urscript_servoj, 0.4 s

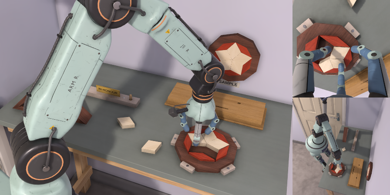R joints 24 16 111 9 42 -59, 401 -169 925, 4 3 -100, 87 48 5, 59, tips 0 -37 147, 33 18 147, -32 19 147. Torso joints 235. Base. Camera -283 -524 1621, 62 51 -59, 64 -77 1
servoj([0.4139, 0.2869, 1.9417, 0.1650, 0.7377, -1.0339])
rq_move(150)
set_thumb([0.000, -0.037, 0.147])
set_index([0.033, 0.018, 0.147])
set_middle([-0.032, 0.019, 0.147])
set_torso([0.235])
set_base([0.000, 0.000, 0.0000])

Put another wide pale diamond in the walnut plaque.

servoj([0.4727, 0.2837, 1.9704, 0.3562, 0.6688, -1.2417])
rq_move(149)
set_index([0.033, 0.019, 0.147])
set_middle([-0.032, 0.018, 0.147])
set_base([0.000, 0.000, -0.0002])
